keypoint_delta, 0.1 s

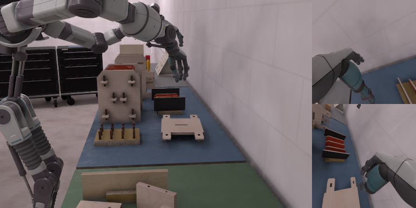R 117 298 1589, 13 99 -4, 59 -4 81, 27, tips 22 33 154, 34 80 155, 9 81 155. L 102 186 2204, 0 100 0, -96 0 -30, 119, tips 22 14 152, 33 -129 154, 9 -130 154. Base. Camera 565, 0 26 96, 100 1 0

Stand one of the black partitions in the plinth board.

R487521553516500506496500500t500503499i499497499m500497500 L500500501500500500500500500t500500500i500500500m499500500 B500500500
